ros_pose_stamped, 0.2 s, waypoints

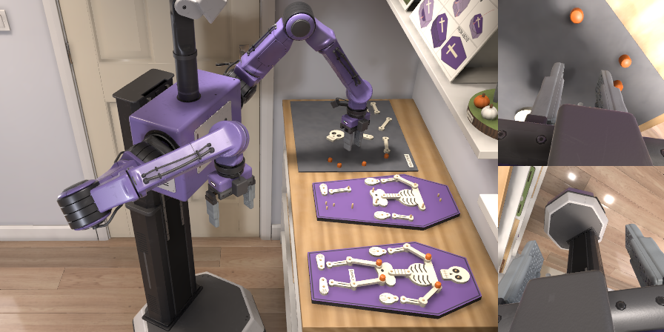R 343 -268 286, 0 0 -100, -38 -93 0, 94. L 410 455 73, 0 0 -100, -43 -90 0, 38. Base. Camera 866 -1117 1146, -39 71 -59, 88 48 -1
right_pose: {position: {x: 0.3433, y: -0.2676, z: 0.2859}, orientation: {x: -0.981, y: 0.193, z: -0.001, w: 0.000}}
right_gripper: {position: 0.0940}
left_pose: {position: {x: 0.4098, y: 0.4545, z: 0.0733}, orientation: {x: 0.976, y: -0.218, z: 0.001, w: 0.002}}
left_gripper: {position: 0.0377}
base: {forward: 0.0000, left: 0.0000, turn_left: 0.000}

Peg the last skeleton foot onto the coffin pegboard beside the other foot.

right_pose: {position: {x: 0.3433, y: -0.2675, z: 0.2859}, orientation: {x: -0.981, y: 0.193, z: -0.001, w: 0.000}}
left_pose: {position: {x: 0.4175, y: 0.5300, z: 0.0716}, orientation: {x: 0.994, y: -0.106, z: 0.003, w: -0.002}}
